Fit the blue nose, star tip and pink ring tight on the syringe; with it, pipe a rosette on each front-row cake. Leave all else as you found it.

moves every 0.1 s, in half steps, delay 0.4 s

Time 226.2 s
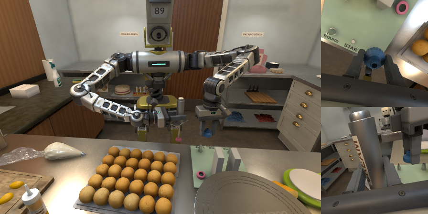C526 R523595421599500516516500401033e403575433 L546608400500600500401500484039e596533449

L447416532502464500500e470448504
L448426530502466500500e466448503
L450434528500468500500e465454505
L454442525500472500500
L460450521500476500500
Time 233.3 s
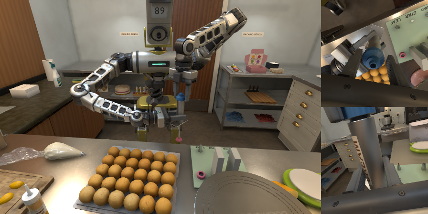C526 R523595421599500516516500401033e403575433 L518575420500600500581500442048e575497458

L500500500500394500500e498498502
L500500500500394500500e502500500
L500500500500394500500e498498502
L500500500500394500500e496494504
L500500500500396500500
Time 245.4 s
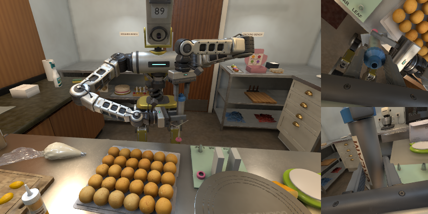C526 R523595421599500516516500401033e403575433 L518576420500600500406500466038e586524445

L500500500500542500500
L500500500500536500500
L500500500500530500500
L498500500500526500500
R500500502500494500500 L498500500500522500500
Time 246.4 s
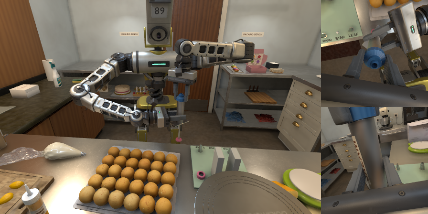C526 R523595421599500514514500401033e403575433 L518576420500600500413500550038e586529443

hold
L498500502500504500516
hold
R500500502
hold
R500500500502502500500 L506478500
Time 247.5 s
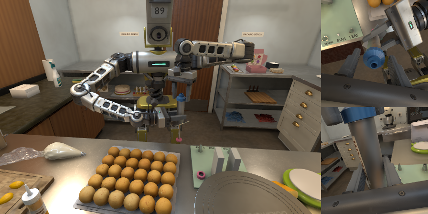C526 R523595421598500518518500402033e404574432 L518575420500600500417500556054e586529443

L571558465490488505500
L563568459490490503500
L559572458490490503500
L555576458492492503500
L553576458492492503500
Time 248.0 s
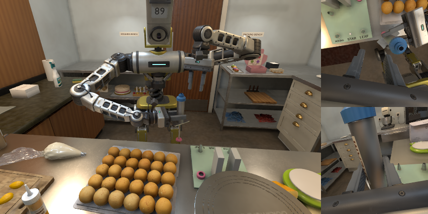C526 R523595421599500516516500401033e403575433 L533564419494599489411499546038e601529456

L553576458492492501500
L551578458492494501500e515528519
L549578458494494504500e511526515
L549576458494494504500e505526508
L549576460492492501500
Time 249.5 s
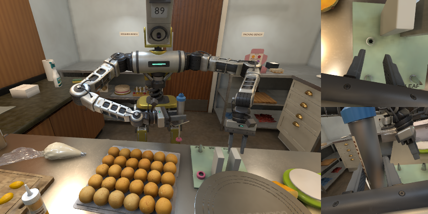C526 R523595421599500516516500401033e403574433 L575623387491594469404500528036e612555467

hold
L499520492
L497542482
L496548480
L495540484
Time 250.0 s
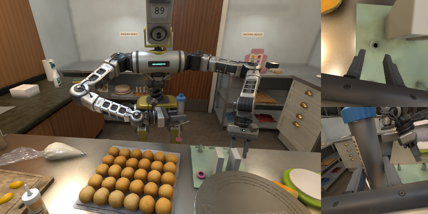C526 R523595421599500516516500401033e403574433 L576626386491594467404500527036e612556467

L497532490
L497522492
L498514496
L498508498
hold
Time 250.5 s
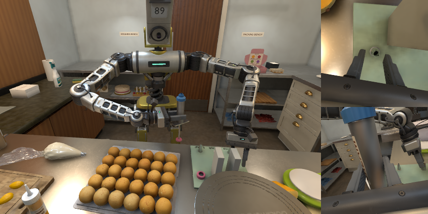C526 R523595421599500516516500401033e403574433 L576635382491594467404500527036e609560462

hold
L500500500500500500476
hold
hold
hold
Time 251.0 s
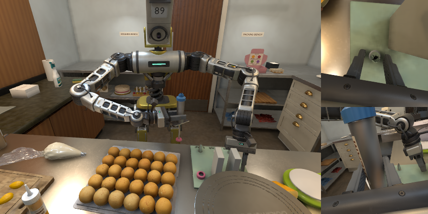C526 R523595421599500516516500401033e403574433 L575639381491594467404500527036e608562461

hold
L500500500500500500494
hold
hold
L502484506
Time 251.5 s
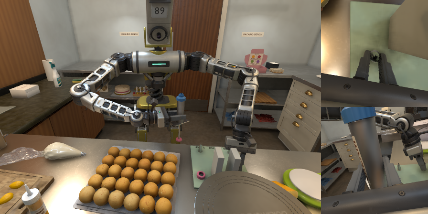C526 R523595421599500516516500401033e403574433 L575639381491594467404500527017e608562461

L503466512
L499446518e517468517
L490434523e517468519
L472426530e515472519
L457420533
L451418534
L449416534
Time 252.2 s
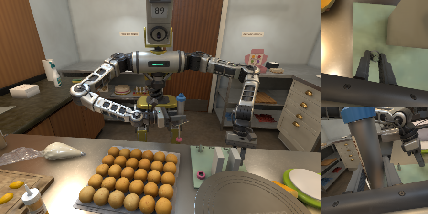C526 R523595421599500516516500401033e403575433 L575632383491594467404500527017e610558463

L449418534
L447418534
R500500500 L445420534
L445420534
L443422536e487464483
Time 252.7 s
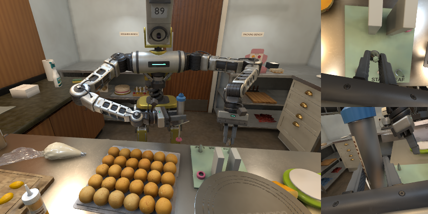C526 R523595421599500516516500401033e403575433 L566612391491594467404501527017e613551467

L441424538e483458481
L439426538
L437428539
L435432539
L435436539
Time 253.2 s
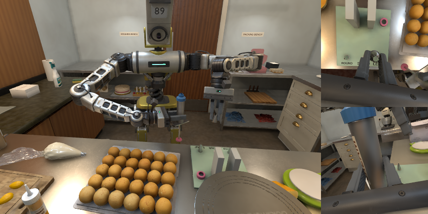C526 R523595421599500516516500401033e403575433 L550588401491594467404500527017e611543465

L439442538
L443448534
L452456528
L458462523
L466470520
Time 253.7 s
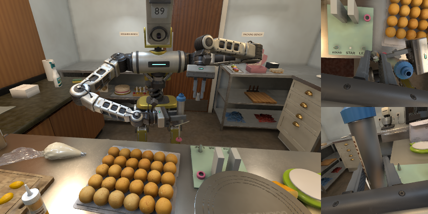C526 R523595421599500516516500401033e403575433 L534570411491594467404501527017e603531457

L473476516e480474495
L485488509
L496496502
hold
hold
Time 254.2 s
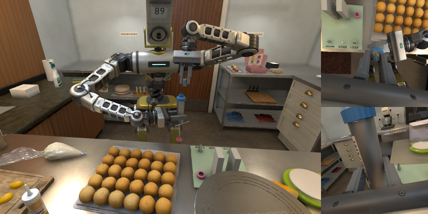C526 R523595421599500516516500401033e403575433 L520557420491594467404500527017e594522452

L500522500
L500542500
L502544500
L502536500
L500528502
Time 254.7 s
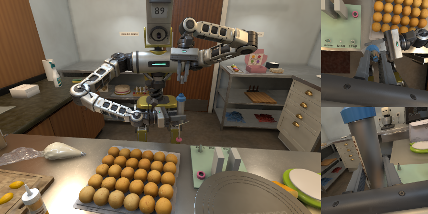C526 R523595421599500516516500401033e403575433 L518555421491594467404500527017e592520451

L500520500
L500516500
L500512500
L500508500
L500508500
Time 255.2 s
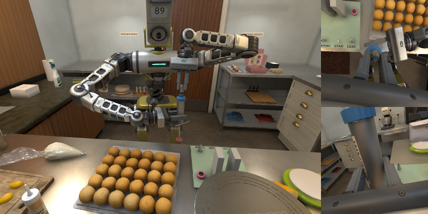C526 R523595421599500516516500401033e403575433 L518565421491594467404500527017e594525450

L500506500
L500504500
hold
hold
L500502500500500500518
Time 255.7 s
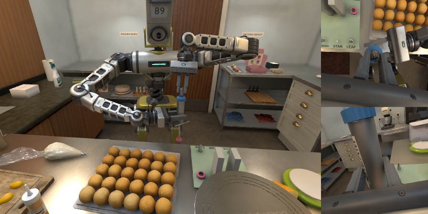C526 R523595421599500516516500401033e403574433 L518568421491594467404500527017e594526450

hold
hold
hold
L500494498500500500512
L497466488500496500500
L494442469502488500500
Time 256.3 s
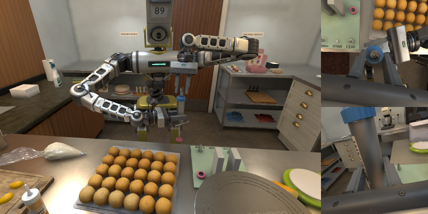C526 R523595421599500516516500401033e403575433 L518569421491594467404500527035e594527450

L489456439502478500500e461472483
L485484413504470500500e450482472
L485502403504464498500
L489512405502464498500
L495528411502464500500
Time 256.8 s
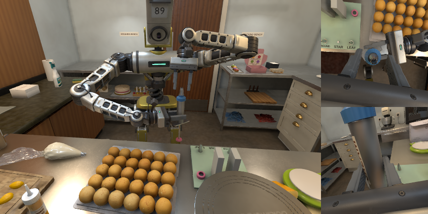C526 R523595421599500516516500401033e403575433 L518562417492594467403500523047e592524449

L504546422502464500500
L510556441502464500500
L513558457502464502500
L516558469502464502500
L520562475502464500500
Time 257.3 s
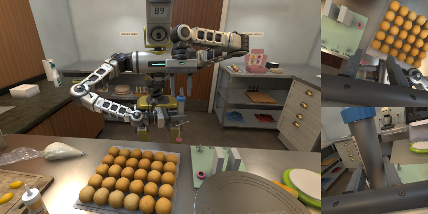C526 R523595421599500516516500401033e403575433 L515563393503595470400500491047e577522440

L522568480502464500500
L523572482502466502500
L525578484502466502500
L527584486502464502500
L529586488502464502500
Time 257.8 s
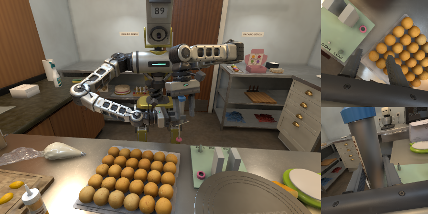C526 R523595421599500516516500401033e403575433 L519579382512596475409500458047e572530436

L529586488502466502500
L529582488502466502500
L525578490502468504500
L523570492502472504500
L521560492502476502500
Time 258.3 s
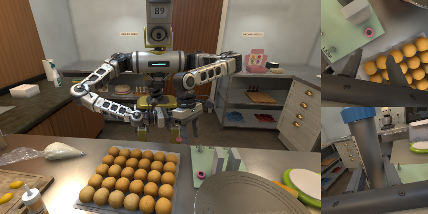C526 R523595421599500516516500401033e403575433 L526601377517597483428500430047e571540433

L517548493500480500500
L510536495500484500500
L506520496
hold
hold
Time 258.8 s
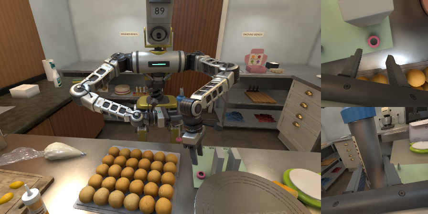C526 R523595421599500516516500401033e403575433 L533621374519598490451500413047e570552432

hold
L506520500
L512542499
L514550499
L508542497
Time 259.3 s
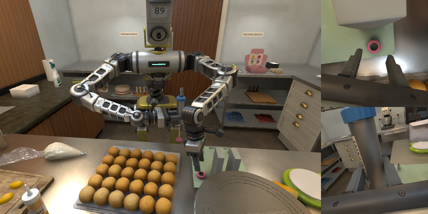C526 R523595421599500516516500401033e403575433 L534626374519598491457500410047e569555432

L504532498
L504524496
L504516498
L502508498
hold
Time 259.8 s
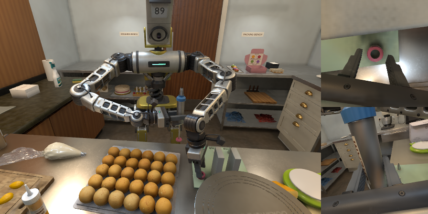C526 R523595421599500516516500401033e403575433 L537635373519598491457501410047e568559432

hold
L500500500500500502460
L500500500500500502460
L500502502500500500467
hold
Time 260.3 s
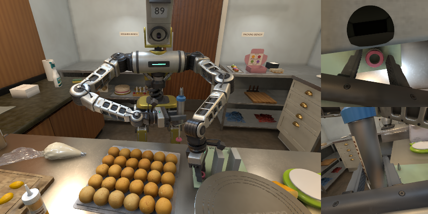C526 R523595421599500516516500401033e403575433 L537639373519598491457500410047e567562432

hold
hold
hold
hold
L498484502
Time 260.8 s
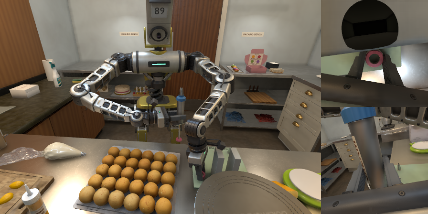C526 R523595421599500516516500401033e403575433 L537639373519598491457500410033e568562432

L494464504
L491440507e510460497
L487426517
L486412527
L487406535
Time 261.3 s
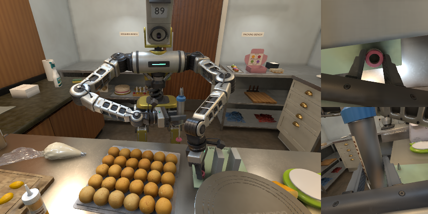C526 R523595421599500516516500401033e403575433 L537637373519598491457500410033e568561432

L487402537
L487402539
L487400539
L487402539
L487402539
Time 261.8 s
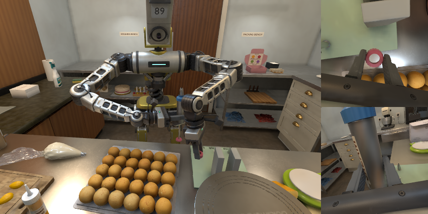C526 R523595421599500516516500401033e403575433 L533615380519598491457500410033e574548433

L485402541
L485404543
L485406545
L482408549e496436522
L480412553e492424529
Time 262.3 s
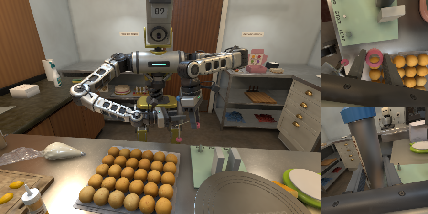C526 R523595421599500516516500401033e403575433 L530588391519598491457500410033e578535437

L478426556e489428533
L478444558e492444529
L478468558
L476488556
L478500549
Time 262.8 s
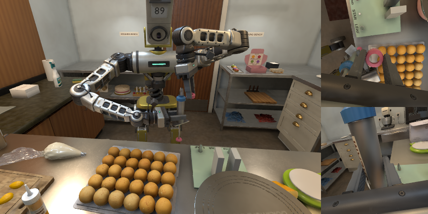C526 R523595421599500516516500401033e403575433 L525565402519598491457500410033e578519442

L483502537
L492500521
hold
hold
hold
